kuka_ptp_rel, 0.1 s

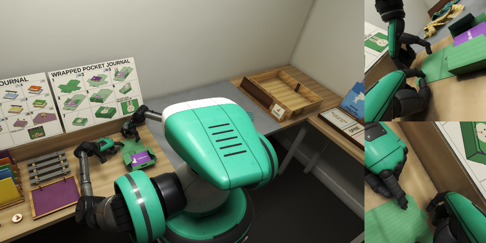R joints 71 2 -69 40 56 -59 8, 633 8 16, -19 -11 -98, 86 47 -22, 41, tips 15 8 117, 15 85 118, 6 44 74, -10 41 66, -21 39 60. L joints 40 20 -24 61 77 -60 -67, 601 123 -12, 13 -25 -96, -44 85 -28, 0, tips 33 -78 94, 30 -114 119, 5 -40 64, -10 -38 59, -22 -38 54. Torso joints 259. Base. Camera -315 336 1066, 61 -42 -67, -49 -87 10

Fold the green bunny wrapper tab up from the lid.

R: PTP_REL {A1 0.02, A2 -0.05, A3 0.01, A4 -0.09, A5 0.01, A6 0.01, A7 -0.04}
R: GRIP(41.4)
L: PTP_REL {A1 0.02, A2 -0.01, A3 0.00, A4 -0.05, A5 0.01, A6 -0.01, A7 -0.02}
L: SET_index({index_x -0.1, index_y 1.6, index_z 1.1})
